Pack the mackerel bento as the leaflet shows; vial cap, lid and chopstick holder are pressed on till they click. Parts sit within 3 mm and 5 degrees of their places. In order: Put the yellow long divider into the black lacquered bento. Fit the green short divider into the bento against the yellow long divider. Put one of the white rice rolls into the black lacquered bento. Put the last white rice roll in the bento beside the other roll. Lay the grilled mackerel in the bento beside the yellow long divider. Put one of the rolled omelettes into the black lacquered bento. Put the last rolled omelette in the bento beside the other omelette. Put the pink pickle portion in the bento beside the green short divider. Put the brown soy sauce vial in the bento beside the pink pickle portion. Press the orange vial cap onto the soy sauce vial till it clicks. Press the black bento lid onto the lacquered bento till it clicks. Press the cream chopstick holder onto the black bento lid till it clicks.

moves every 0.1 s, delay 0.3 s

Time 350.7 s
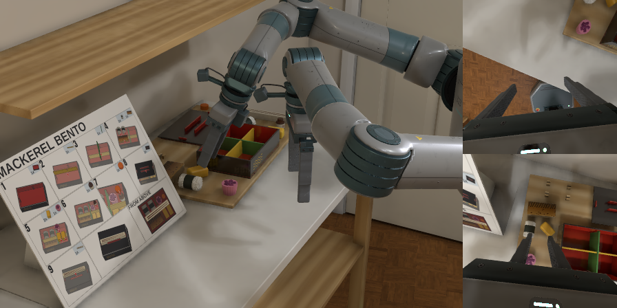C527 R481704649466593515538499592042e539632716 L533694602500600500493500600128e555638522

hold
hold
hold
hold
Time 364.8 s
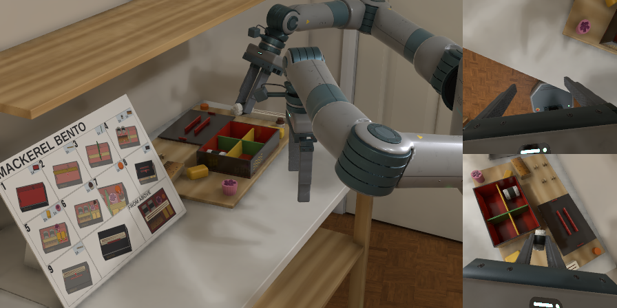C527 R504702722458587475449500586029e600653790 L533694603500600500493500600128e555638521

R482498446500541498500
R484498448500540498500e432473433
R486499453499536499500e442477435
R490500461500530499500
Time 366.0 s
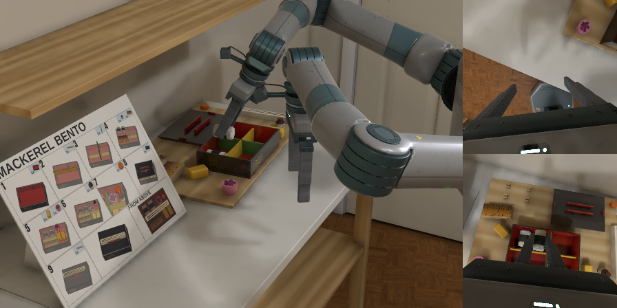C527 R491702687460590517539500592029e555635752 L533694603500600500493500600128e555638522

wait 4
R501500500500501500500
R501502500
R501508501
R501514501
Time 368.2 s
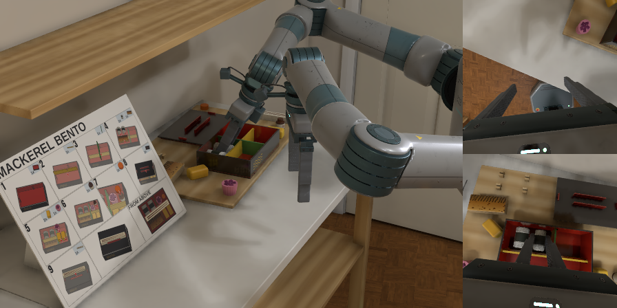C527 R491715688460590517540500592029e553642752 L533694603500600500493500600128e555638522

hold
R501498500
R501493500
R501486500
R500475499500498500500e504486500
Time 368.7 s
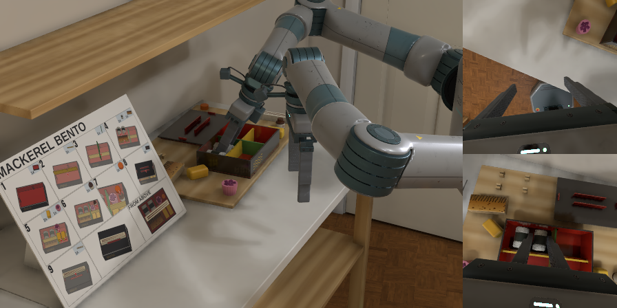C527 R491715687460590517540500592038e553642752 L533694603500600500493500600128e555638522

R497467498500494501500
R491468497501486503500
R485475496502478505500
R479485494502469508500
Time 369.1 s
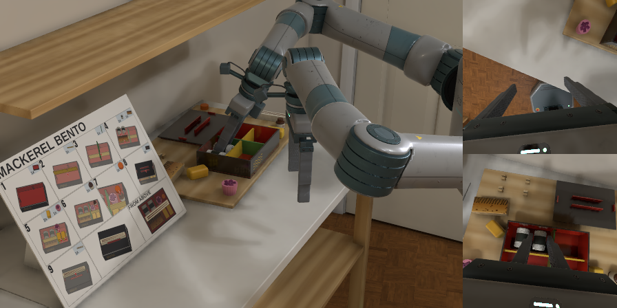C527 R491711687460590517539500592038e554640752 L533694603500600500493500600128e555638522

R476492492501463509500
R475496491500460510500e517516526
R475497490499459510500e517517525
R475496490497459511500e517518524
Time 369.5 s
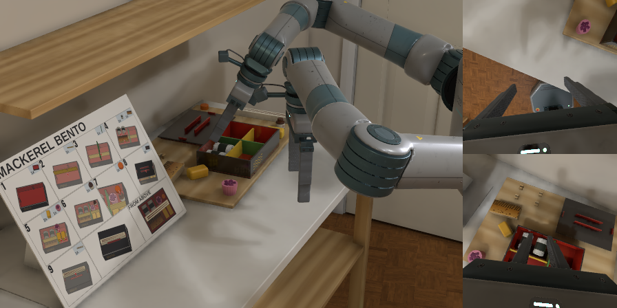C527 R487704686453588509520500598038e557637755 L533694603500600500493500600128e555638522

R476497489496459511500
R477497490495460510500
R479497490495461509524
R480497490494463508500
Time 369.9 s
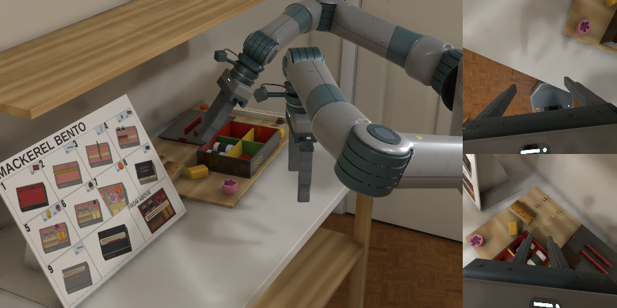C527 R477703683446582483470500595038e562642763 L533694603500600500493500600128e555638522

R481496490493464508500
R482496491493465507500e488539493
R483497491492464507500e480540484
R486498492492467506500
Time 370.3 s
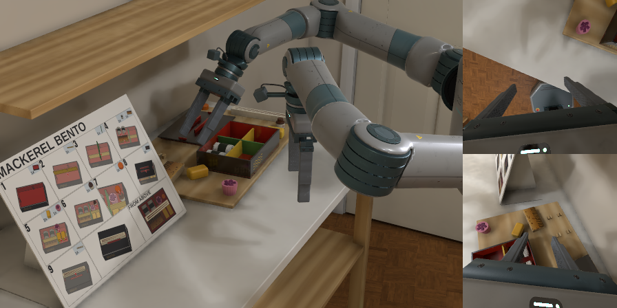C527 R471703680452576456433501574062e565649768 L533694603500600500493500600128e555638522

R490500493493473505500
R494501494495482503500
R498503496497490502500
R500503498
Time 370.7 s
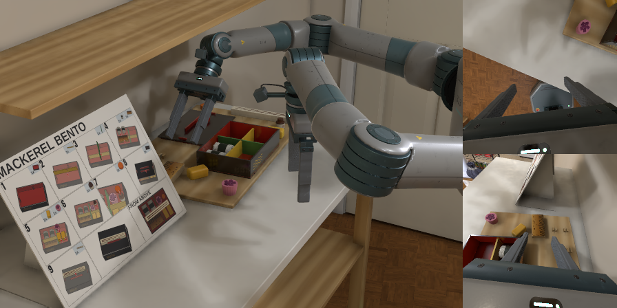C527 R465703677469569435410501544062e561660764 L533694603500600500493500600128e555638522

hold
hold
hold
hold
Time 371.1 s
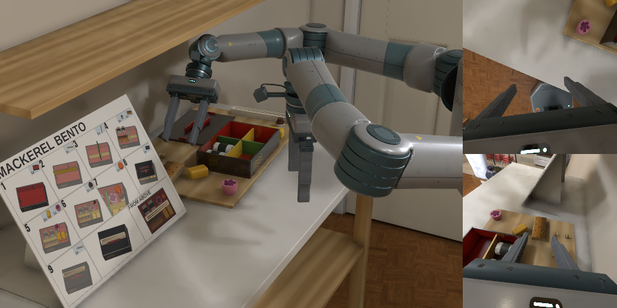C527 R464704677476566429405501533062e557665761 L533694603500600500493500600128e555638522

hold
R501502497500500500496
R500506494
R499514489
R498520485
R497523482
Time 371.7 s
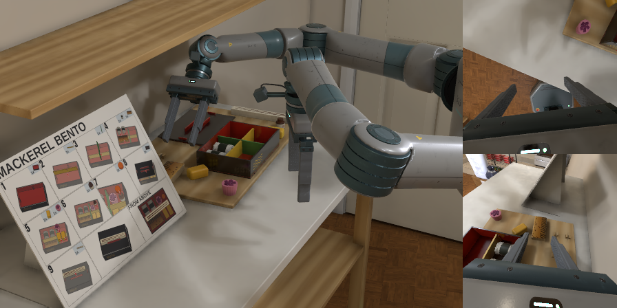C527 R464704676476566429405500532058e557665761 L533694603500600500493500600128e555638522

R496521483
R497516487
R498510491
hold
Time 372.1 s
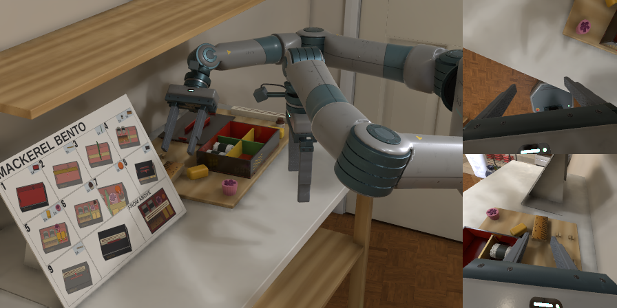C527 R463710672476566429405501532058e556668758 L533694603500600500493500600128e555638522

hold
hold
hold
R501499499501500500484
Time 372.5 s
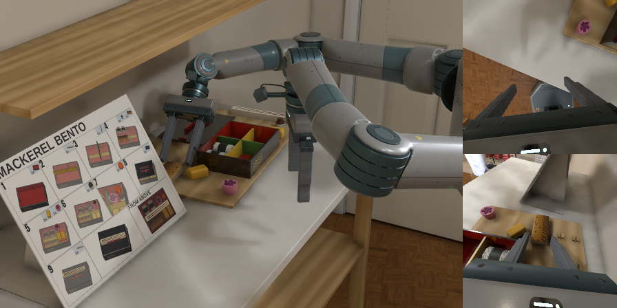C527 R462714669476566429405501532058e554670756 L533694603500600500493500600128e555638522

hold
hold
hold
R501496500
R501490500
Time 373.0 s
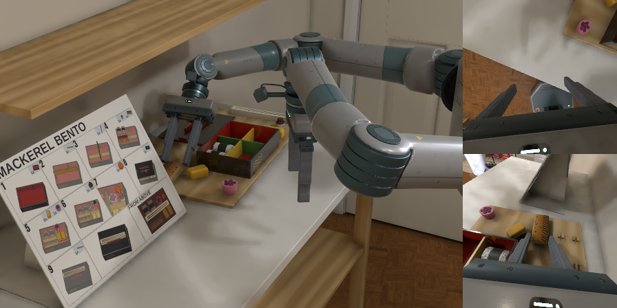C527 R462714669476566429405500532046e554670756 L533694603500600500493500600128e555638522

R502479500
R503466500
R510460502
R521462505
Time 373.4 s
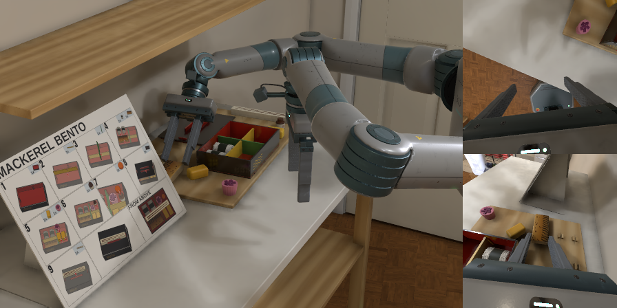C527 R462713669476567429405500532046e554670756 L533694603500600500493500600128e555638522

R535471509499501501500
R549483514499502500500e534490537
R560491517499502500500
R567495519500502500500
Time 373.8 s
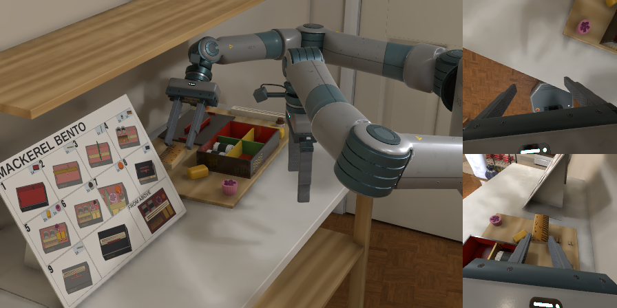C527 R465702670476567430405500533046e555665758 L533694603500600500493500600128e555638522

R570497519500502500500
R570497519500503499500
R567499518
R561500517500502499500
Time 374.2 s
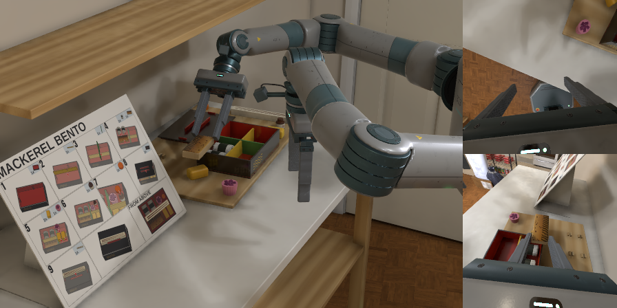C527 R483699676473566430407499536046e568662771 L533694603500600500493500600128e555638522

R549501513
R533503508
R519504504
R509504501500500500500
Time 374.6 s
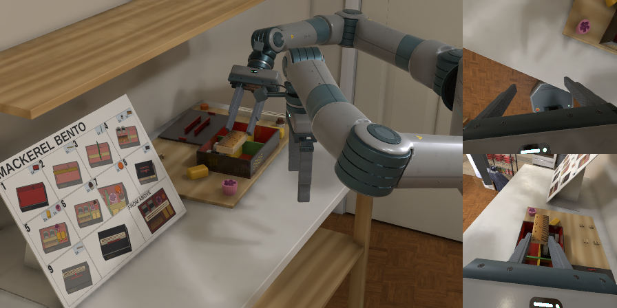C527 R504699682471566431408499539046e585661784 L533694603500600500493500600128e555638522

R504503500
hold
hold
hold
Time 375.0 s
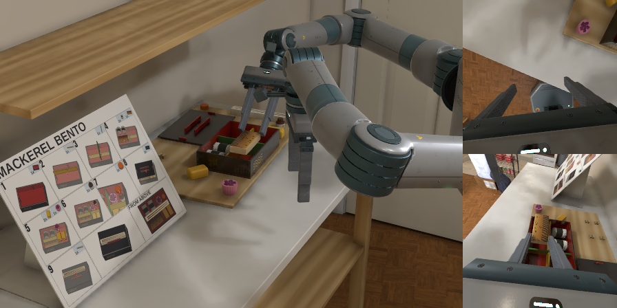C527 R510700684471566431408500539046e592662787 L533694603500600500493500600128e555638522

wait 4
R501499499
R501500499501500499500
R501502498506500497500e488492494 Le499502501
R500504496511500495500
R500506495517500493500
R499507494521500491500
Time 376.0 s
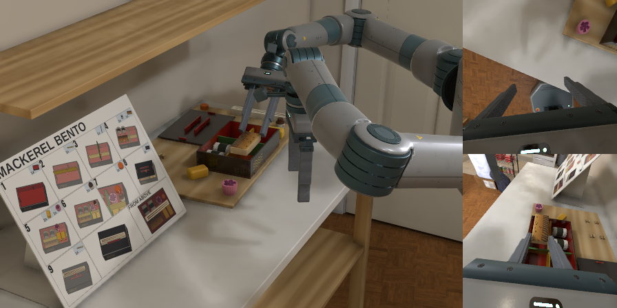C527 R510701684471567431408500539046e592662787 L533694603500600500493500600128e555638522

R499507495522501491500
R499505496520501492500
R499503497515501495500
R500502498510500497500
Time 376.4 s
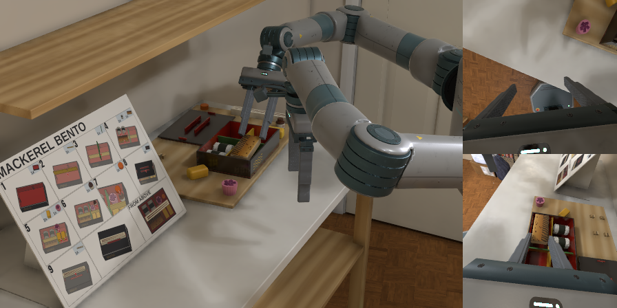C527 R510703682476578442408501539046e584658783 L533694603500600500493500600128e555638522

R500500498
hold
hold
hold
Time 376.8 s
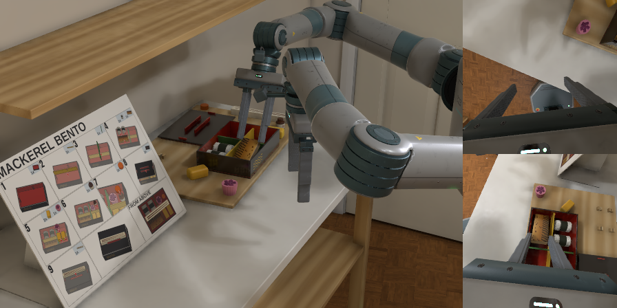C527 R509705681482589458408500540046e574653776 L533694603500600500493500600128e555638522

R501499499500500500510
R501499499500500500508
hold
hold
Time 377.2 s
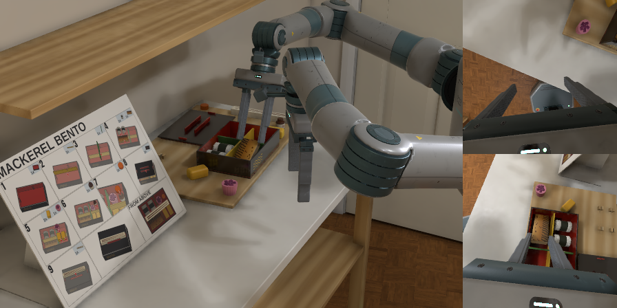C527 R509705681482590460408500539046e573652775 L533694603500600500493500600128e555638522

R501498499
R497497497501503500500
R491495492501506499500
R479494484501513499500
R466494476501521499500
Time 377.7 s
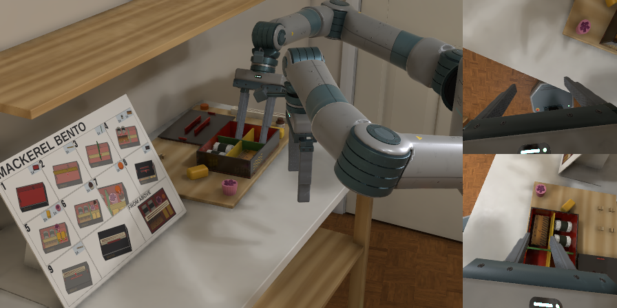C527 R509705681483590460408500539054e573652775 L533694603500600500493500600128e555638522

R455495469502527499500e462483461
R449496464502531499500
R447497462502533499500
R448498463502533499488
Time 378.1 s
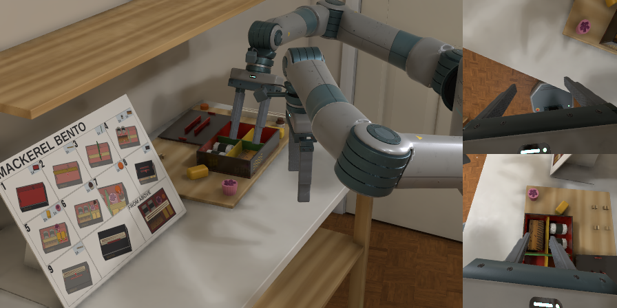C527 R505704679480590462412500547054e568650770 L533694603500600500493500600128e555638522

R458500470502528500500
R469502478501520500500
R483503487501512501500
R492503494
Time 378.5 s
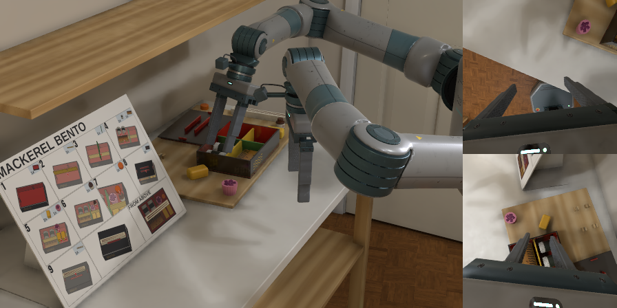C527 R487703666471592474436501577054e554645754 L533694603500600500493500600128e555638522

hold
hold
hold
R501499500500500500500
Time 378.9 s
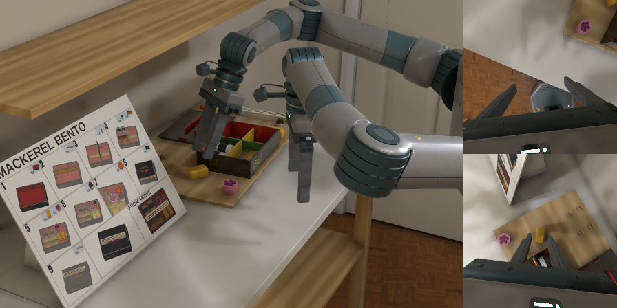C527 R479704661467592481450500587042e548643745 L533694603500600500493500600128e555638522

hold
R501499500
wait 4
R501499500
hold
hold
R500502500
R498505499
R495512497
R492517495
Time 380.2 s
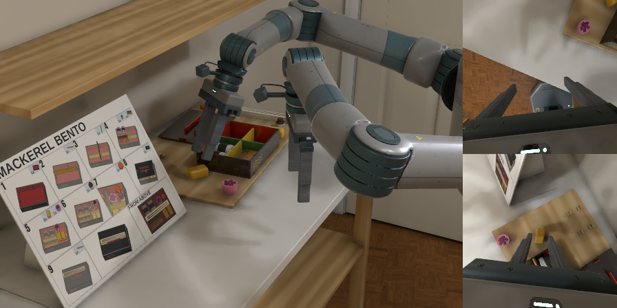C527 R478705661466592481451500587042e548644744 L533694603500600500493500600128e555638522

R491520494
R492519494
R494514496
R497509497
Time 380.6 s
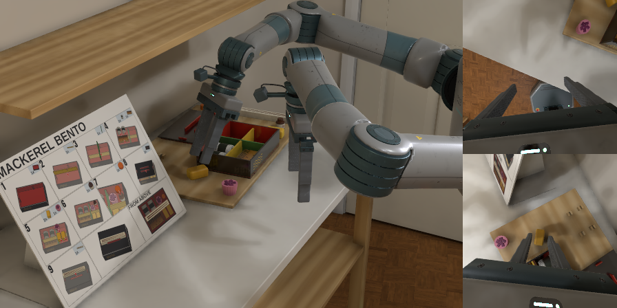C527 R477708660466592481451500587042e547645743 L533694603500600500493500600128e555638522

hold
hold
hold
hold
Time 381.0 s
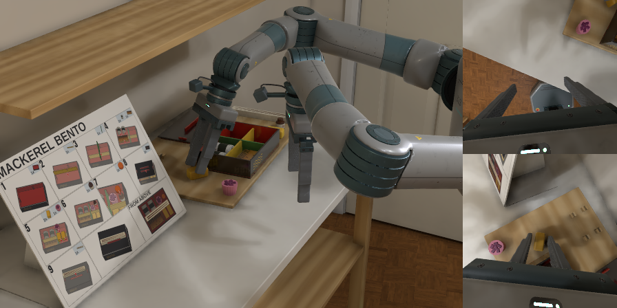C527 R474714658467592481451500587042e545648741 L533694603500600500493500600128e555638522

R501499500500500500482
hold
hold
hold
R501496500
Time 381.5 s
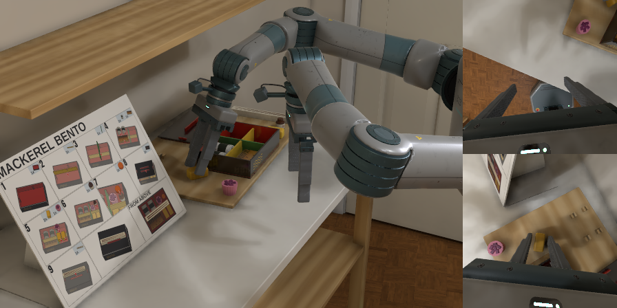C527 R474714658466592481451500587042e545649741 L533694603500600500493500600128e555638522

R501491500
R501481500e501489498
R501469500
R504462503501502501500
R509461508503506501500
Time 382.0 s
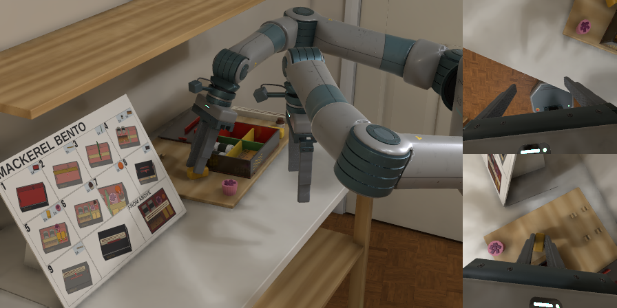C527 R474713658467592481451500587027e545648741 L533694603500600500493500600128e555638522

R517467518506512502500
R527477530510519504500
R537487540513525504500
R544494547516529504500
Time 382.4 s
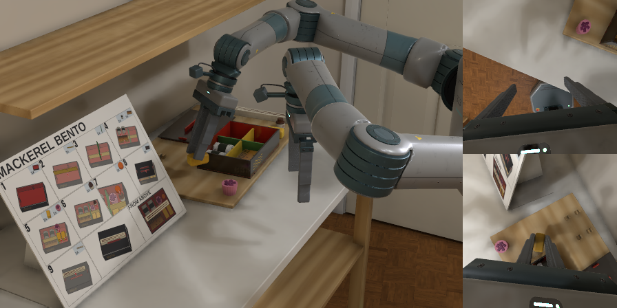C527 R475703659466592483453499588027e547642741 L533694603500600500493500600128e555638522

R548497552517532503500e509476501
R551498554519533502500
R553498555519534501500
R555498554519534499500e503476488
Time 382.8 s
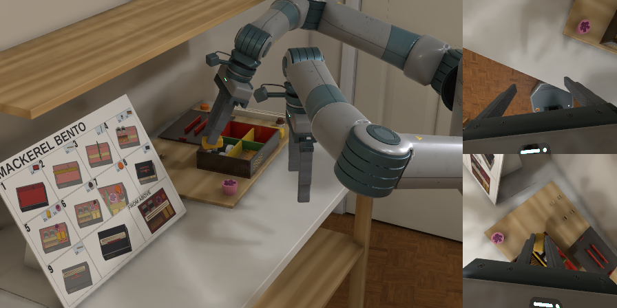C527 R485698670460592503475486596027e550634744 L533694603500600500493500600128e555638522

R552498550518532498500e503473486
R546498543516528497500e504469483
R536500532512521497500e504474484
R524502521508514497500e501484488
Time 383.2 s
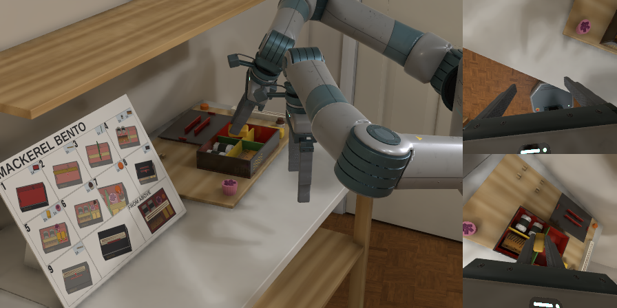C527 R501698687465587534511467594027e553627744 L533694603500600500493500600128e555638522

R514504511e499494492
hold
R503502502501502499500
hold
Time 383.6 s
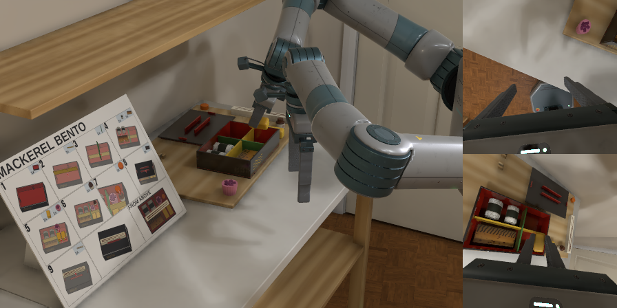C527 R513698699478582554533454583027e555619740 L533694603500600500493500600128e555638522

R501500500
hold
hold
hold
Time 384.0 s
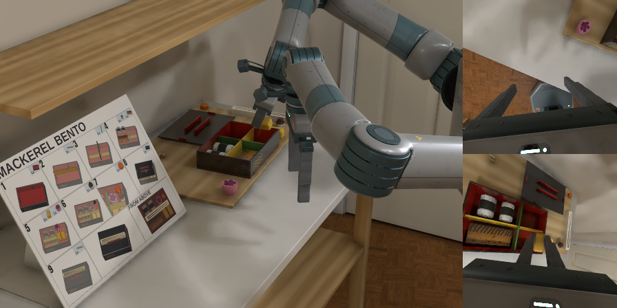C527 R515699700482581556535452581027e554618739 L533694603500600500493500600128e555638522

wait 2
R501500499
R501503499
R501508499
R501514499
R501521500
R501525500
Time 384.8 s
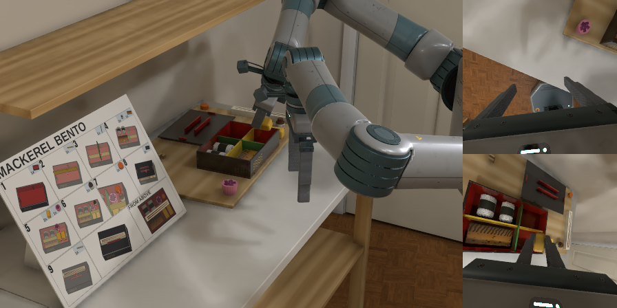C527 R515700700482581556535452581027e554619739 L533694603500600500493500600128e555638522

R501524500
R501521500
R501515499
R501509499
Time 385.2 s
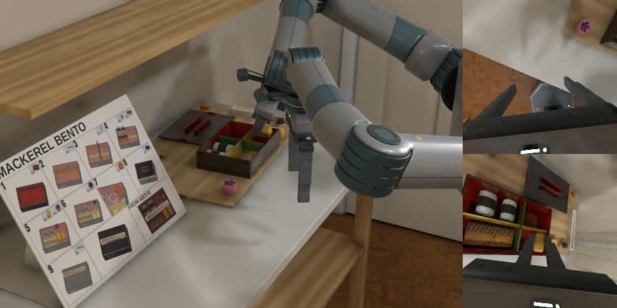C527 R515705700482581556535452580027e552622738 L533694603500600500493500600128e555638522

hold
hold
hold
hold
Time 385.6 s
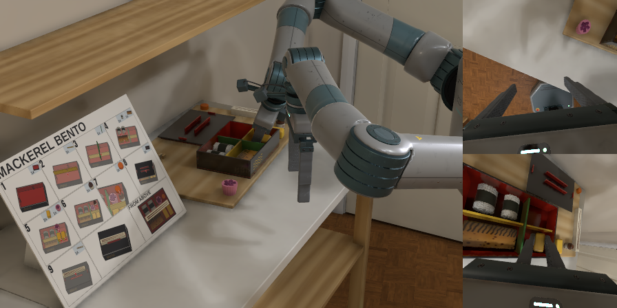C527 R515711700482581556535452580027e550625738 L533694603500600500493500600128e555638522

R501499500500499500508
hold
hold
hold
R501499500501500500500
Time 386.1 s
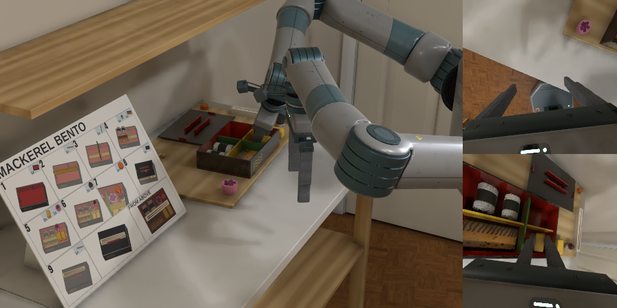C527 R515712700482581556535452581027e550626738 L533694603500600500493500600128e555638522

R501499501502500500500
R502499502505500498500
R503498503508500497500
R503498504510500496500
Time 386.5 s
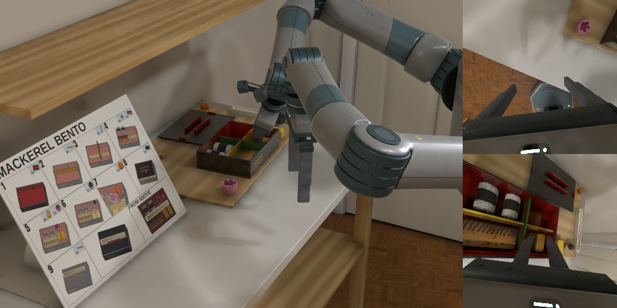C527 R515712700481581556534452581035e550626738 L533694603500600500493500600128e555638522

R503497504512500495500
R502497504510500496500
R502497502508500497500
R503494500e497496489
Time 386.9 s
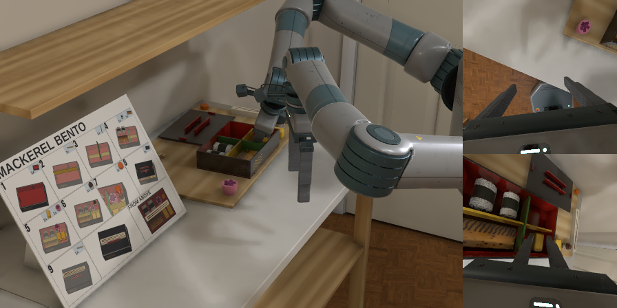C527 R515712701484577562533445577035e548626734 L533694603500600500493500600128e555638522

R503488496
R503480495500500500500
R505472496497500501500
R509472502493500503500
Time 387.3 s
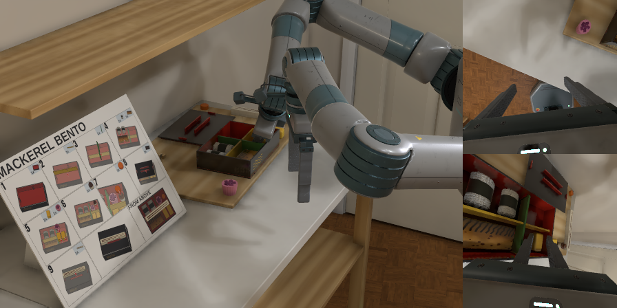C527 R515711702486572568530437572035e546625729 L533694602500600500493500600128e555638522

R515478510487499505500
R520488516481499507500
R524496521476498509500
R526501522474498510500
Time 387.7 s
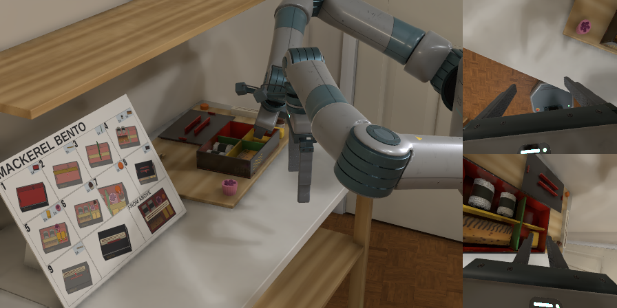C527 R517704701486573567531439573035e549621730 L533694602500600500493500600128e555638522

R528503523474498511500
R527503521474498511507e566530579
R527503521475498512500
R523504517478498510500
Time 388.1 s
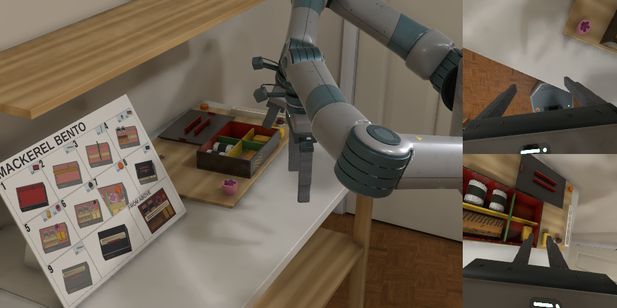C527 R523701707478585548534460585035e562621753 L533694603500600500493500600128e555638522

R518505513484499508500
R511505507490500505500
R506504503
R503503501498500501500
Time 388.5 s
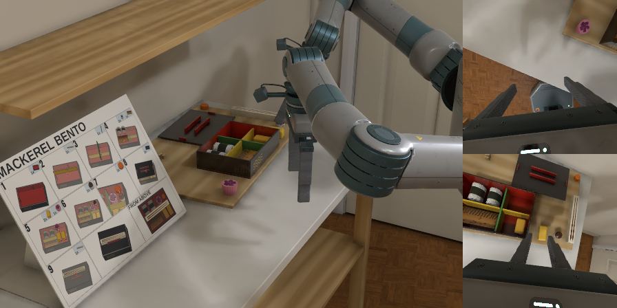C527 R531703714465591523535490593042e584632777 L533694603500600500493500600128e555638522

hold
hold
hold
hold
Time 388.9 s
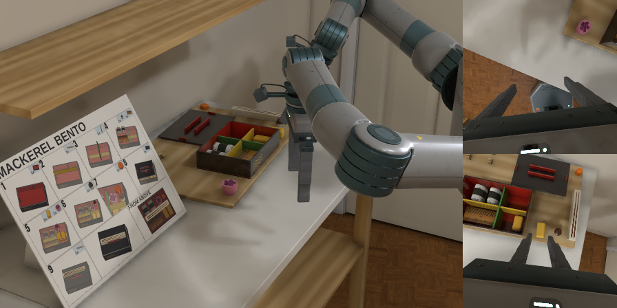C527 R534704716461591514535500594042e592638784 L533694603500600500493500600128e555638522

hold
R500502499500499500500
R499505500
R497512501500498500500
R496517502500498500500
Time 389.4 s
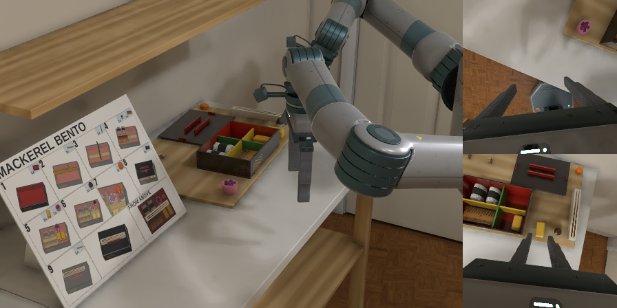C527 R534705716461591514535500594042e593639785 L533694603500600500493500600128e555638522

R496519502500498500500
R496518502
R497513501500499500500
R498508500
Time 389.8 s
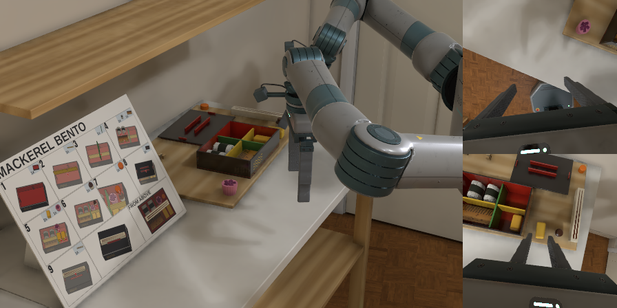C527 R533709716461591513533500594042e593641785 L533694603500600500493500600128e555638522

R500504500
hold
hold
R501499499
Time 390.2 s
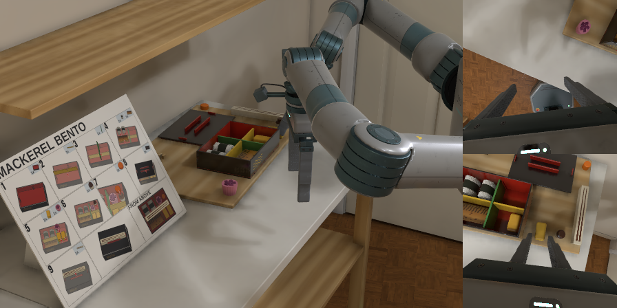C527 R532713717461591513532500595042e592643785 L533694603500600500493500600128e555638522

hold
hold
hold
R501499499500500500481
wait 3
